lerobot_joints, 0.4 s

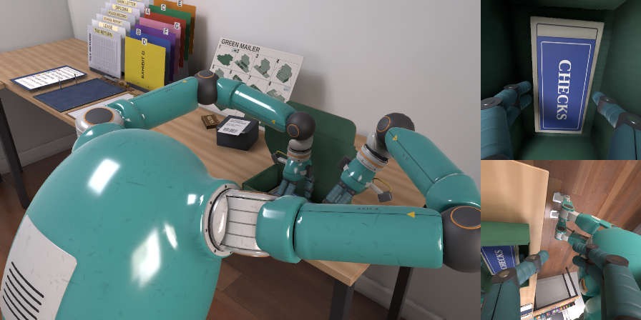R joints 88 98 -45 122 -45 90 38, 339 -239 904, -37 37 -85, -92 -28 28, 36, tips 0 -27 146, 12 26 146, -12 26 146. L joints 124 29 -83 91 -85 83 87, 459 -81 791, 1 0 -100, 100 -4 1, 94, tips 0 58 145, 12 -53 147, -12 -54 147. Torso joints 332. Base. Camera -345 -609 1487, 64 58 -51, 67 -74 0
{"right_j1.pos": 88.5, "right_j2.pos": 98.5, "right_j3.pos": -45.2, "right_j4.pos": 122.2, "right_j5.pos": -45.2, "right_j6.pos": 90.1, "right_j7.pos": 37.6, "right_grip.pos": 28, "right_thumb_x.pos": 0.0, "right_thumb_y.pos": -27.3, "right_thumb_z.pos": 145.7, "right_index_x.pos": 11.5, "right_index_y.pos": 25.7, "right_index_z.pos": 146.4, "right_middle_x.pos": -11.5, "right_middle_y.pos": 25.5, "right_middle_z.pos": 146.4, "left_j1.pos": 124.4, "left_j2.pos": 28.7, "left_j3.pos": -83.2, "left_j4.pos": 90.9, "left_j5.pos": -85.5, "left_j6.pos": 82.9, "left_j7.pos": 86.6, "left_grip.pos": 75, "left_thumb_x.pos": 0.0, "left_thumb_y.pos": 57.9, "left_thumb_z.pos": 145.3, "left_index_x.pos": 11.5, "left_index_y.pos": -53.5, "left_index_z.pos": 146.8, "left_middle_x.pos": -11.5, "left_middle_y.pos": -53.9, "left_middle_z.pos": 146.5, "t1.pos": 331.9, "forward.pos": 0.0, "left.pos": 0.0, "turn_left.pos": 0.0}

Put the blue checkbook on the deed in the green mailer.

{"right_j1.pos": 88.5, "right_j2.pos": 98.3, "right_j3.pos": -45.2, "right_j4.pos": 122.2, "right_j5.pos": -45.3, "right_j6.pos": 90.2, "right_j7.pos": 37.7, "right_grip.pos": 28, "right_thumb_x.pos": 0.0, "right_thumb_y.pos": -27.3, "right_thumb_z.pos": 145.8, "right_index_x.pos": 11.5, "right_index_y.pos": 25.1, "right_index_z.pos": 146.9, "right_middle_x.pos": -11.5, "right_middle_y.pos": 25.8, "right_middle_z.pos": 146.5, "left_j1.pos": 129.7, "left_j2.pos": 34.7, "left_j3.pos": -78.2, "left_j4.pos": 95.2, "left_j5.pos": -79.2, "left_j6.pos": 88.9, "left_j7.pos": 86.5, "left_grip.pos": 73, "left_thumb_x.pos": 0.0, "left_thumb_y.pos": 55.6, "left_thumb_z.pos": 145.0, "left_index_x.pos": 11.5, "left_index_y.pos": -52.8, "left_index_z.pos": 146.9, "left_middle_x.pos": -11.5, "left_middle_y.pos": -52.3, "left_middle_z.pos": 146.6, "t1.pos": 331.9, "forward.pos": 0.0, "left.pos": 0.0, "turn_left.pos": 0.0}
